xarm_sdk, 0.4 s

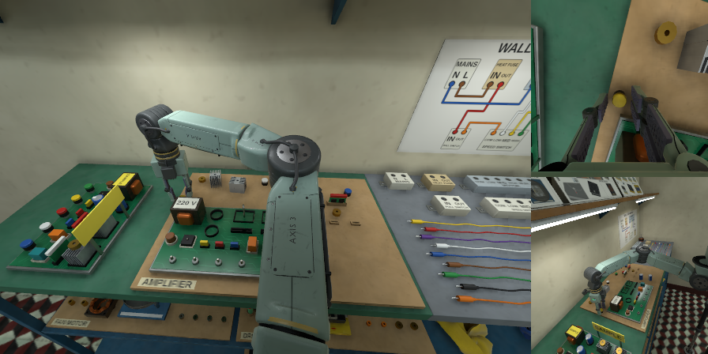R 726 306 39, 0 0 -100, 27 -96 0, 37. Base. Head 4 38. Camera 242 6 505, 79 5 -62, 7 -100 0
arm.set_servo_cartesian([726.3, 305.8, 38.8, -180.0, -0.1, 15.4])
arm.set_gripper_position(264)
base.move(0.0, 0.0, 0.0)
head.move(3.9, 38.0)

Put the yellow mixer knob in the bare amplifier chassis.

arm.set_servo_cartesian([726.3, 305.8, 34.8, -179.9, -0.1, 15.4])
arm.set_gripper_position(72)
base.move(0.1, 0.0, 0.0)
